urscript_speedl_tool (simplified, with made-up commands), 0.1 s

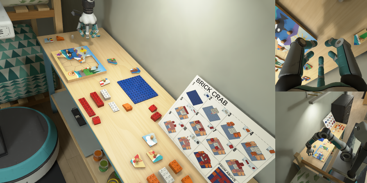R -212 698 1263, 0 100 -1, 92 0 40, 46, tips 0 -31 147, 30 -10 147, 18 25 146, -18 25 146, -30 -10 146. Base. Camera 792, 11 67 74, 99 -16 0

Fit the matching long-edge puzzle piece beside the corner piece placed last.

speedl(in_tool([0.211, 0.184, 0.009, 0.00, 0.02, 0.93]), a=5)
rq_move(181)
set_thumb([0.000, 0.000, 0.000])
set_index([0.000, 0.000, 0.000])
set_middle([0.000, 0.000, 0.000])
set_ring([0.000, 0.000, 0.000])
set_little([0.000, 0.000, 0.000])
set_base([0.000, 0.000, 0.00])
